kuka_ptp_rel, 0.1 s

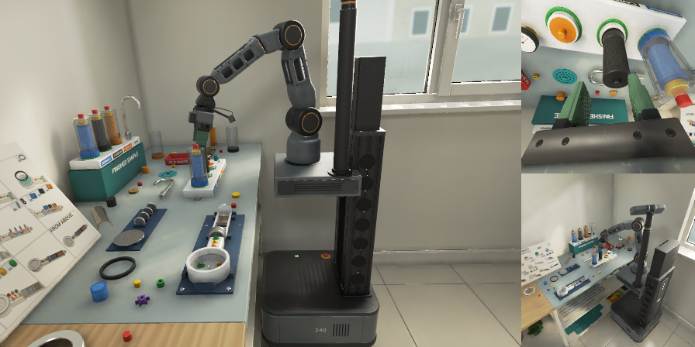R joints -24 6 117 1 43 0, 440 169 162, 22 11 -97, -39 92 1, 51. Torso joints 444. Base. Camera 167 1244 427, 5 -94 -35, -100 -4 -4

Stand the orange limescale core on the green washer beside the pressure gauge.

PTP_REL {A1 3.76, A2 -0.79, A3 0.35, A4 -0.18, A5 1.00, A6 2.26}
GRIP(60.0)
